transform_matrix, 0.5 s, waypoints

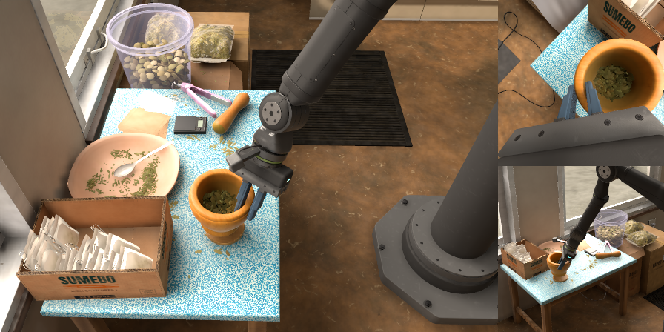R 291 617 120, -2 46 -89, 97 22 9, 20. Camera -98 977 859, 48 -45 -75, -69 -72 0
matrix: -0.236 0.971 -0.024 0.291 0.861 0.221 0.458 0.617 0.450 0.088 -0.888 0.120; gripper: 0.020

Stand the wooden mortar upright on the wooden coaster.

matrix: -0.217 0.974 -0.062 0.291 0.890 0.224 0.398 0.616 0.401 0.031 -0.915 0.112; gripper: 0.000
